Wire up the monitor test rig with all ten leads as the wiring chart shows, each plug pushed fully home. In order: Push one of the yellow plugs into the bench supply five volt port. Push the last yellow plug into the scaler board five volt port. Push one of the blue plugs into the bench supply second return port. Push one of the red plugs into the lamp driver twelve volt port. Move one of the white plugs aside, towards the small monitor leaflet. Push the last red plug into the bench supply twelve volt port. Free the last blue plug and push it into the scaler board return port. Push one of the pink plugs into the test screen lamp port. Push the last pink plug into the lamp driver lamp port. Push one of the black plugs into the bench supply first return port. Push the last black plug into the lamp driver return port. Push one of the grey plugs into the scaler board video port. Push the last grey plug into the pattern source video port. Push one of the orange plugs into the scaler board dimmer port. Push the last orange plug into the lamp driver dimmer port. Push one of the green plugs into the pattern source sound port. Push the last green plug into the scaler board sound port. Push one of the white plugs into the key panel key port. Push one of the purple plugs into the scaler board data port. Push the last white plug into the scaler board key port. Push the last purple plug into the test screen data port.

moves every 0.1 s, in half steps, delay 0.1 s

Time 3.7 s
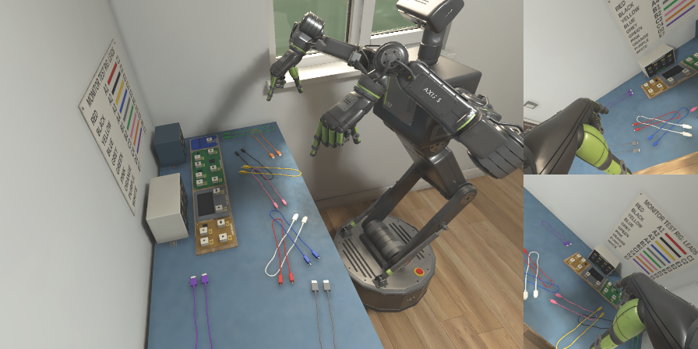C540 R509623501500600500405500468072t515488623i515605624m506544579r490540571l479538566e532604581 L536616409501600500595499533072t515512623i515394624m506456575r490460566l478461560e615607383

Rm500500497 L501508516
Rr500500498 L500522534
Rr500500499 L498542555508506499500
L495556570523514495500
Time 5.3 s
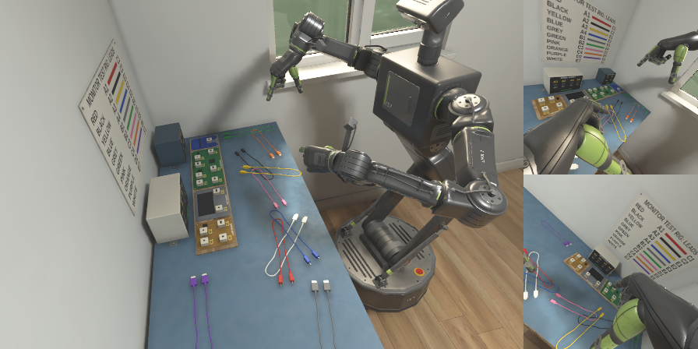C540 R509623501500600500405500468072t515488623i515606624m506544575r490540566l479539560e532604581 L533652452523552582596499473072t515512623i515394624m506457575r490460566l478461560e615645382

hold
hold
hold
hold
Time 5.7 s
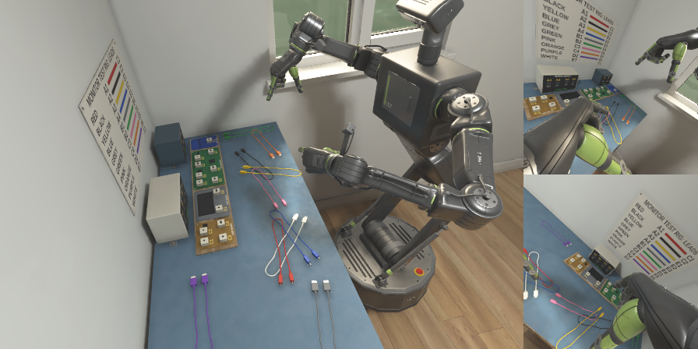C540 R509623501500600500405500468072t515488623i515606624m506544575r490540566l479539560e532604581 L533654454523550584596500473072t515512623i515394624m506457575r490460566l478461560e615647382

hold
L503498502
hold
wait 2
B502501504
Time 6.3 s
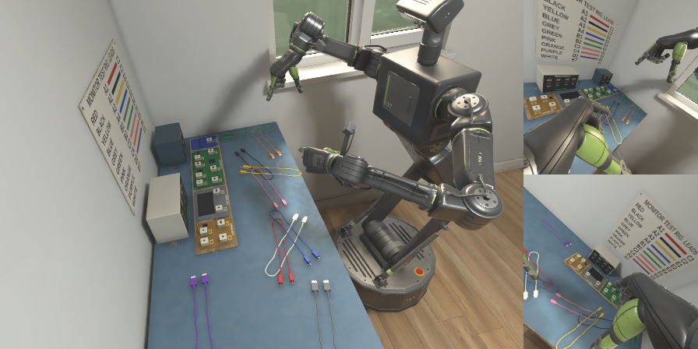C540 R509623501500600500405500468072t515488623i515606624m506544575r490540566l479539560e532604581 L533654455523550583596500473072t515512623i515394624m506457575r490460566l478461560e615647382

B506503513
L500498500 B511506526
B516510539
B521514550
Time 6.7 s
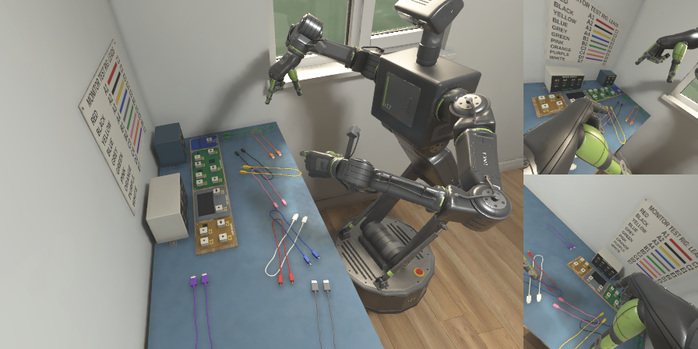C540 R507623493500600499407500463072t515488623i515606624m506544575r490540566l479539560e528604575 L534653447519550584598500478072t515512623i515394624m506456575r490460566l478461560e618647380

B526516560
B529518567
B531520573
B532521576
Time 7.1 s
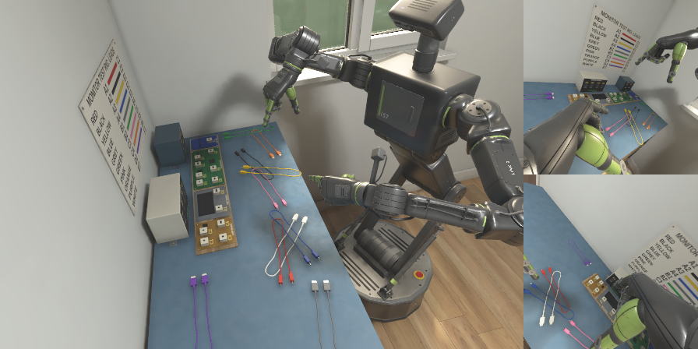C540 R504624454501600500417500444072t515488623i515606624m506544575r490540566l479539560e506604536 L540654415500550587600500500072t515512623i515394624m506457575r490460566l478461560e639647367

B532521577
B531520575
B529519570
B526517564
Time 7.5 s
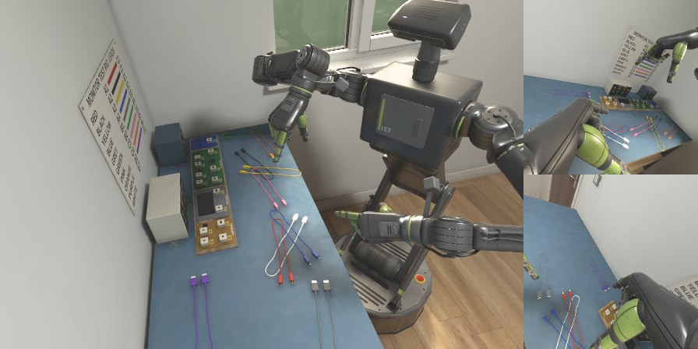C540 R510624418500600500430500429072t515488623i515606624m506544575r490540566l479539560e496604504 L553654387483550585598500519072t515512623i515394624m506457575r490460566l478461560e656647360

B523515555
B519512545
B515509534
B509505521
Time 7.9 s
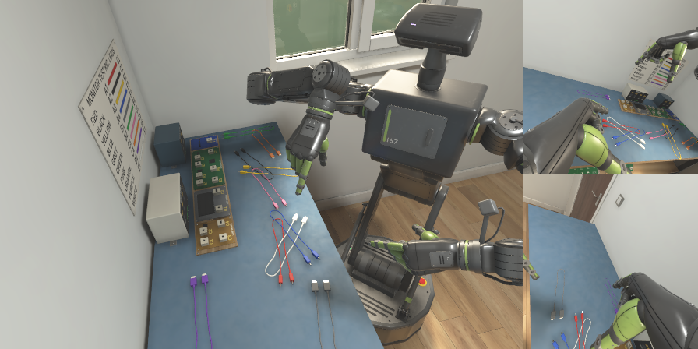C540 R520623391500600500442500419072t515488623i515606624m506544575r490540566l479539560e492604472 L567654367470550581594500534072t515512623i515394624m506457575r490460566l478461560e674647357

hold
hold
hold
hold
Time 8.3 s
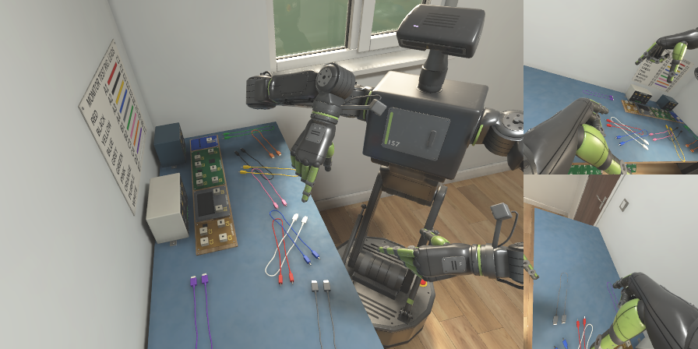C540 R521623388500600500444500417072t515488623i515606624m506544575r490540566l479539560e492604465 L569653365468550581593500537072t515512623i515394624m506457575r490460566l478461560e678647356

hold
hold
hold
hold
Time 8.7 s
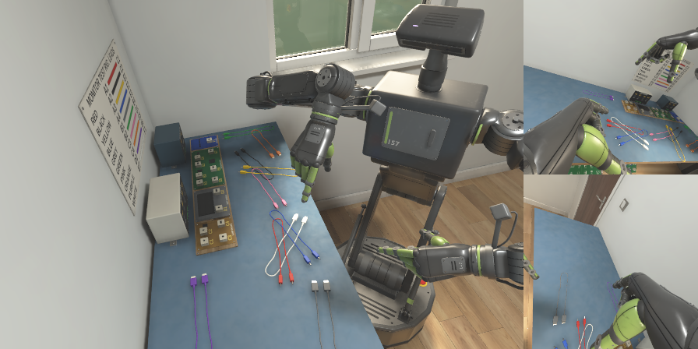C540 R521624387500600500444500417072t515488623i515606624m506544575r490540566l479539560e492604465 L569654364468550581593500537072t515512623i515394624m506457575r490460566l478461560e678647356

hold
hold
hold
R503500500500500497500
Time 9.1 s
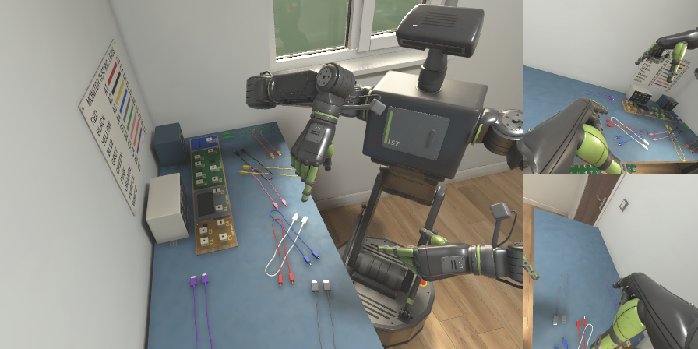C540 R521623388500600500444500417072t515488623i515606624m506544575r490540566l479539560e492604465 L569654365468550581593500537072t515512623i515394624m506457575r490460566l478461560e678647356

R510504500499498492500
R520508497498498486500
R528510495497496480500
R539514493496496470500e497514498
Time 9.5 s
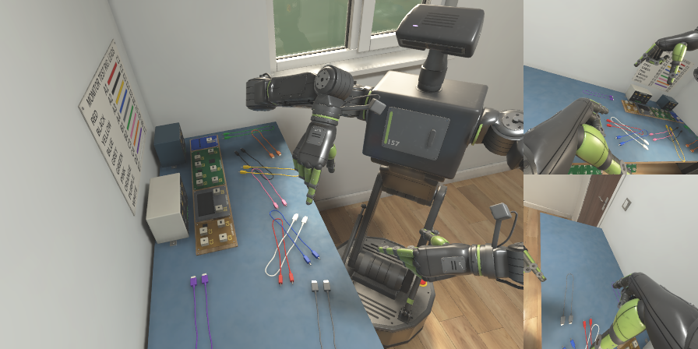C540 R525625387508600499445503417072t515488623i515606624m506544575r490540566l479539560e492605465 L569654365468550581593500537072t515512623i515394624m506457575r490460566l478461560e678647356

R550514491495496462500e493518503
R559512493495496455500e492530497
R566508493495496448500e492534497
R572502495497498439500e492534501
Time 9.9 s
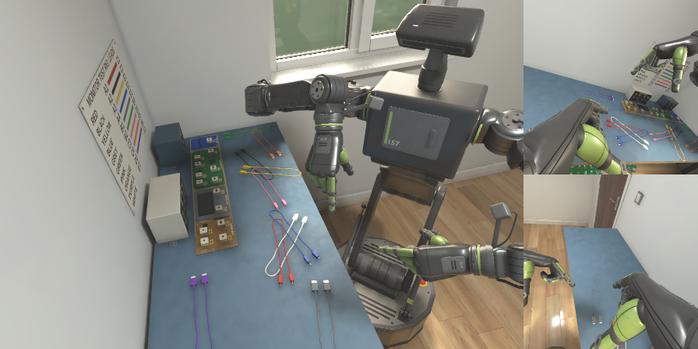C540 R537628384536593496451516415072t515488623i515606624m506544575r490540566l479539560e491610464 L569654365468550581593500537072t515512623i515394624m506457575r490460566l478461560e678647356

R577490496498502430500e492538501
R577476498502504421500e490544503
R572462502505506413500e492554501
R562446502508508405500e492558504
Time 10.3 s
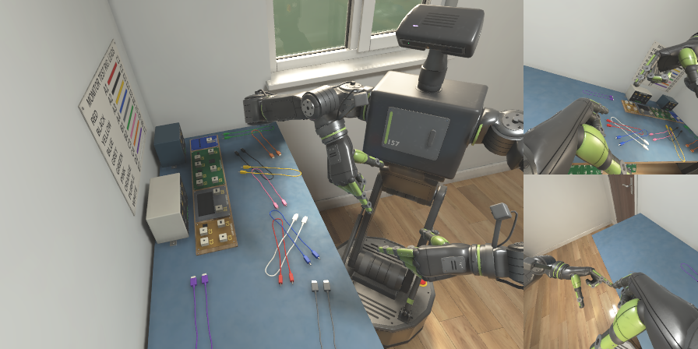C540 R555624383579561495464539415072t515488623i515606624m506544575r490540566l479539560e489617464 L569654365468550581593500537072t515512623i515394624m506457575r490460566l478461560e678647356

R547430499513512399500e493552510
R527416497519514393500e495552511
R499410494525516388500e496564512
R466408488531518384500e497564518
